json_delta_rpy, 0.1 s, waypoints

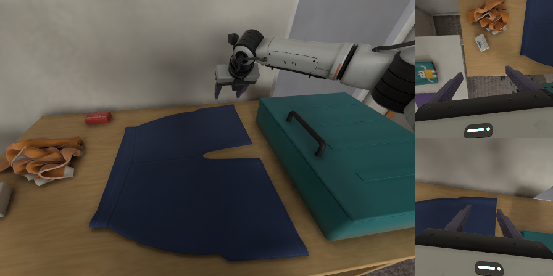R 726 -250 868, 61 -7 -79, -11 -99 0, 77. L 401 467 1075, 0 0 -100, 0 -100 0, 128. Base. Head -14 41. Camera 152 -21 1178, 73 -19 -66, -25 -97 0

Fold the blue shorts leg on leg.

{"right": {"position": {"x": 46.5, "y": -13.7, "z": -37.4}, "rotation": {"roll": -0.4, "pitch": -2.6, "yaw": 0.1}, "grip": 0.54}, "left": {"position": {"x": -0.1, "y": -0.1, "z": 0.0}}, "base": {"forward": -0.2, "left": 0.0, "turn_left": 0.0}, "head": {"pan": 0.2, "tilt": -0.1}}
